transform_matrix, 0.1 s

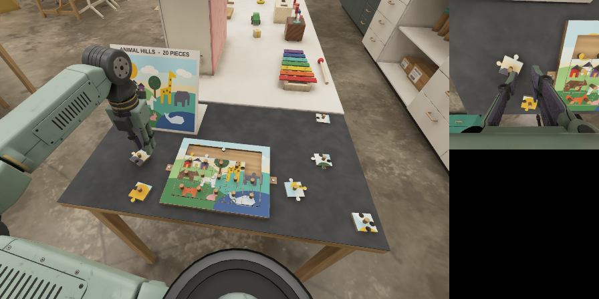R 608 308 70, 0 -1 -100, 0 -100 1, 26. Base. Camera 233 12 528, 65 10 -75, 15 -99 0
matrix: 1.000 0.002 0.000 0.608 0.002 -1.000 -0.011 0.308 0.000 0.011 -1.000 0.070; gripper: 0.026
base: 0.000 0.000 0.000

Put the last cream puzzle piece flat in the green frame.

matrix: 0.992 -0.129 -0.003 0.609 -0.129 -0.992 -0.002 0.336 -0.002 0.003 -1.000 0.064
